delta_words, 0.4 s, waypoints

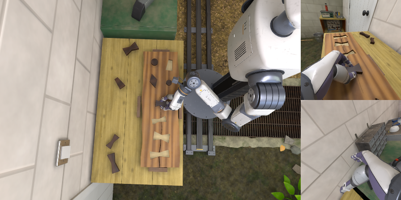R -28 694 628, -83 45 -33, -38 0 93, 96, tips 15 -12 123, 21 106 124, 4 106 125, -13 107 122, -28 104 102. L 70 1064 165, -65 76 4, 5 -1 100, 5, tips 17 -33 123, 17 -59 124, 7 -46 62, -10 -43 56, -22 -42 50. Base. Camera 1974, 1 98 17, 100 -1 0

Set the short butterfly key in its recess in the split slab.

R left 2 near 1 tipaway 0 L up 9 tipaway 1 open 11t499508501i500491501m500502505r500502503l501502503 B500500500
